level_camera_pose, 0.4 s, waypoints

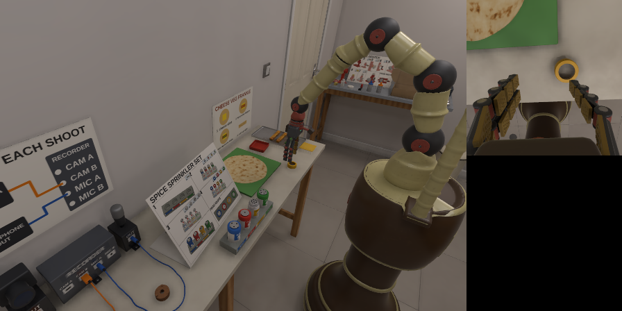R 315 731 1132, -1 100 -1, 57 1 82, 79. Base. Camera 1695, 1 55 84, 100 -1 0
R579683533499600499557501582079 B500500500

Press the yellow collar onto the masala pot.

R585694543500600500557500582079
